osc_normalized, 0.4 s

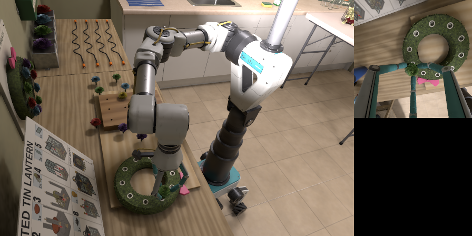R 548 218 95, -1 6 -100, -82 -58 -3, 37, tips 0 -27 199, 18 11 198, -22 14 199. Camera 790 522 772, -45 -57 -68, -85 50 14

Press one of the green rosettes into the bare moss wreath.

[-0.002, -0.001, -0.042, 0.015, -0.002, 0.000, 0.75, 0.000, 0.000, 0.000, 0.000, 0.000, 0.000, -0.008, -0.003, 0.000]
